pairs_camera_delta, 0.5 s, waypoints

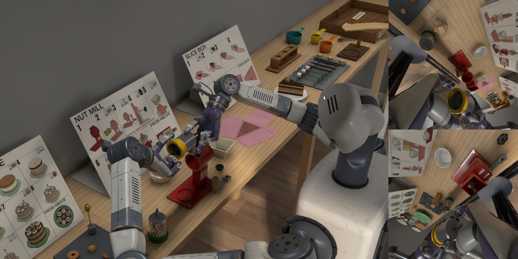R -19 34 1506, -59 44 -68, 4 86 51, 46, tips 15 15 125, 24 77 126, 6 76 125, -10 43 56, -22 42 51. L -62 63 1456, 58 -44 68, -12 -88 -47, 78, tips 15 0 124, 23 -93 125, 6 -94 125, -10 -40 66, -21 -39 59. Base. Camera 1956, 1 -84 -55

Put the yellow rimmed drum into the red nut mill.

R: position x=+0 y=+0 z=-1 grip=-15 thumb thumb_x=+1 thumb_y=+16 thumb_z=-3 index index_x=-1 index_y=-9 index_z=-1 middle middle_x=+1 middle_y=-7 middle_z=-2 ring ring_x=+0 ring_y=+0 ring_z=+0 little little_x=+0 little_y=+0 little_z=+0 | L: position x=+3 y=-2 z=+2 rotation rx=+0.0 ry=+0.0 rz=+0.0 grip=-21 thumb thumb_x=+0 thumb_y=-12 thumb_z=+0 index index_x=+0 index_y=+13 index_z=+0 middle middle_x=+0 middle_y=+12 middle_z=+0 ring ring_x=+0 ring_y=+0 ring_z=+0 little little_x=+0 little_y=+0 little_z=+0
